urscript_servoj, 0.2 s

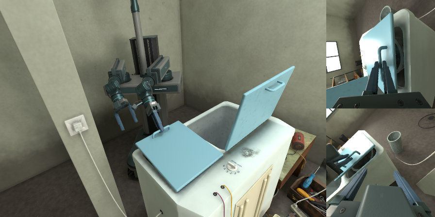R joints -15 2 27 23 -46 9, 606 50 872, 59 45 -67, 11 -86 -49, 80. L joints -5 31 31 -37 -53 149, 664 231 879, 64 43 -64, -45 -46 -76, 10. Torso joints 542. Camera 1334 378 1368, -86 -16 -48, -13 99 -10
servoj([-0.2644, 0.002, 0.027, 0.4015, -0.8076, 0.1644]) # right
rq_move(0) # right
servoj([-0.0879, 0.031, 0.031, -0.6488, -0.9253, 2.5997]) # left
rq_move(223) # left
set_torso([0.542])

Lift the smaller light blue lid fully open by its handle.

servoj([-0.0946, 0.029, 0.029, -0.7178, -0.8921, 2.6330]) # left
rq_move(225) # left
